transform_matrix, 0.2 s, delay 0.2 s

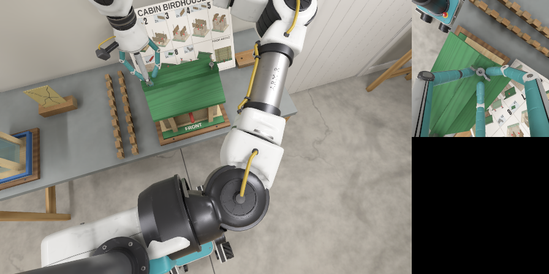R 455 -111 246, -1 0 -100, 100 -1 -1, 23, tips 0 -18 199, 16 9 200, -14 9 199. Base. Camera 4 -156 792, 35 -9 -93, -33 -94 -3
matrix: 0.009 1.000 -0.008 0.455 1.000 -0.009 0.001 -0.111 0.001 -0.008 -1.000 0.246; gripper: 0.023; thumb: 0.000 -0.018 0.199; index: 0.016 0.009 0.200; middle: -0.014 0.009 0.199
base: 0.000 0.000 0.000

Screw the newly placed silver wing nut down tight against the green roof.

matrix: 0.547 0.837 -0.006 0.450 0.837 -0.547 0.007 -0.113 0.002 -0.008 -1.000 0.246; index: 0.015 0.009 0.199; middle: -0.015 0.009 0.199
